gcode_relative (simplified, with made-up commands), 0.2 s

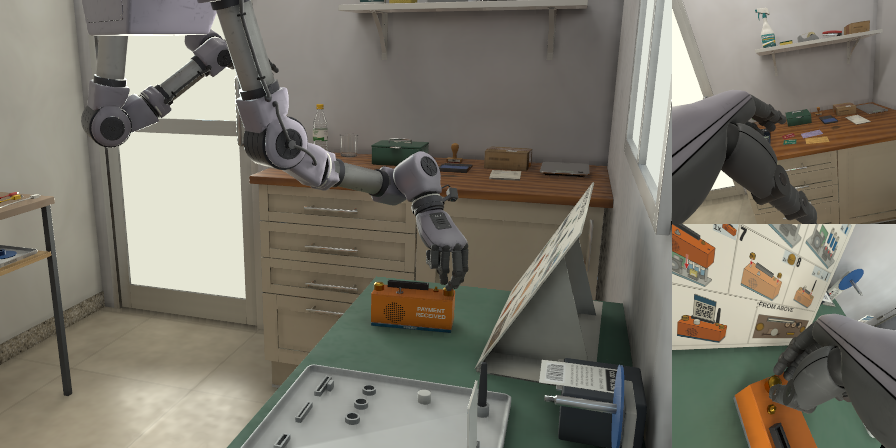R 421 -384 99, -1 0 -100, -18 -98 0, 13, tips 15 33 125, 22 60 125, 5 63 126, -11 40 66, -27 38 60. L 438 333 452, 62 -12 -77, -64 -65 -41, 96, tips 15 13 123, 26 -106 124, 5 -107 125, -16 -106 122, -40 -102 103. Base. Camera -487 -1280 550, 56 79 -26, 81 -58 -1

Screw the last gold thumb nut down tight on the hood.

T1 G91 G1 X0.1 Y0.7 Z-0.6 A0.1 B-0.2 C18.6 S8.0
T1 M100 (thumb) 0.6 3.9 -1.0
T1 M100 (index) 0.2 -1.1 0.0
T1 M100 (middle) 0.0 -3.0 -0.5
